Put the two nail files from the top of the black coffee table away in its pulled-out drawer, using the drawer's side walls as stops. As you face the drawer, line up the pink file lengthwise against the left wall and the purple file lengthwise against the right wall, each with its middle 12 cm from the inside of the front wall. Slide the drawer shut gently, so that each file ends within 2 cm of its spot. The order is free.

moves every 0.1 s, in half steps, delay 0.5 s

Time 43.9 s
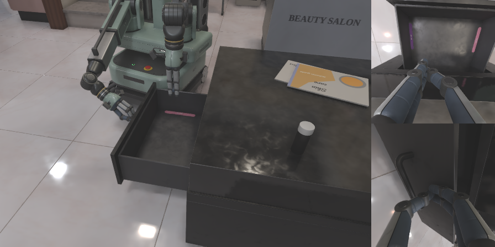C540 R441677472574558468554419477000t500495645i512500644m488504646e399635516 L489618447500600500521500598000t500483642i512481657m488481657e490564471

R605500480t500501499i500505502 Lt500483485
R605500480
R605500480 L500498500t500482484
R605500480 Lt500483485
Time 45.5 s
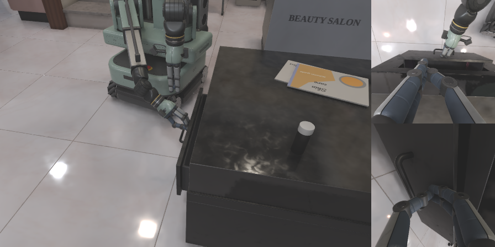C540 R502677460575558468553419477000t500493644i512500644m488503646e450636503 L490616446500600500521500598000t500483642i512481657m488481657e490562470

Ri500508503
Ri500508503 Lt500482484
Lt500483485
hold
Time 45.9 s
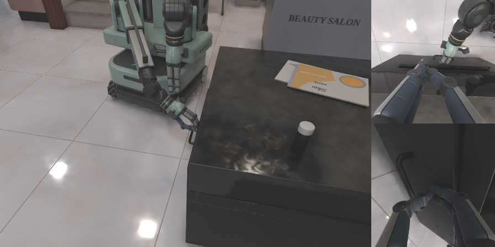C540 R510677458575558468553419477000t500493644i512500643m488503646e457636501 L490616446500600500521500598000t500483642i512481657m488481657e490562470

Lt500482484
R513498500 Lt500483485
R516498498
R522498496 Lt500482484
R527498497t500499500 Lt500483485
R528498496t500499500i500509503
R528498496t500501500 Lt500482484
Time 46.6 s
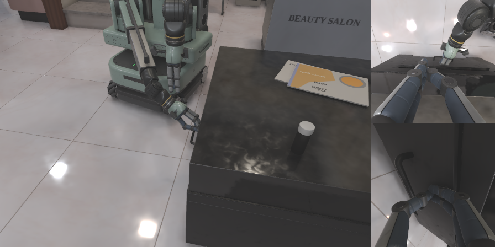C540 R512677458575558468553419477000t500492644i512499643m488503646e458636501 L490616446500600500521500598000t500483642i512481657m488481657e490562470

R528498496t500501500 Lt500483485
R528498496
R527498497 Lt500482484
R523498500 Lt500483485
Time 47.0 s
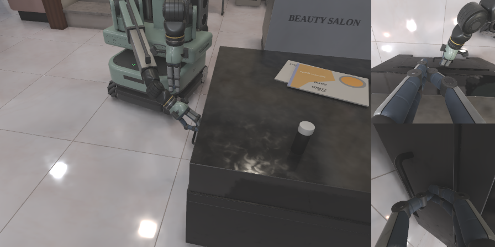C540 R513677457575558468553419477000t500492644i512499643m488503646e460636500 L490616446500600500521500598000t500483642i512481657m488481657e490562470

R523498500t500500499
Rt500500499m500501500 Lt500482484
Lt500483485
Rt500501500i500512505
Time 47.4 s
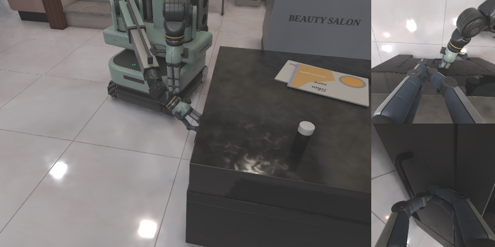C540 R516677457575558468553419477000t500492644i512499642m488503646e462636499 L490616446500600500521500598000t500483642i512481657m488481657e490562470

Ri500513505 Lt500482484
R522502501501502502500t500501500 Lt500483485
hold
Lt500482484
R522502501501500502500t500501500 Lt500483485
R517500500t500498500i500516505m500504501
R511498500t500489501i500525506m500513502 Lt500482484
R497494503t500478502i500533507m500518502 Lt500483485
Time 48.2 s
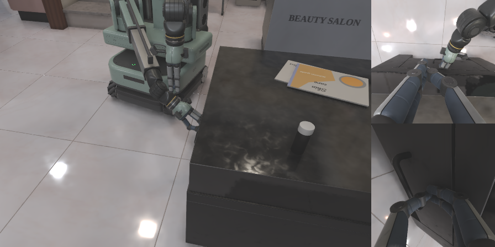C540 R517677456575558467553418477000t500490644i512496641m488501645e463636499 L490616446500600500521500598000t500483641i512481657m488481657e490562470

R477486508t500477501i500532507m500524502
R455474512t500486500i500531506m500525502 Lt500482484
R435468515t500495500i500533504m500522501 Lt500483485
R421470517t500501500i500526502m500509500
R421472517t500502500i500507500m500501500 Lt500482484
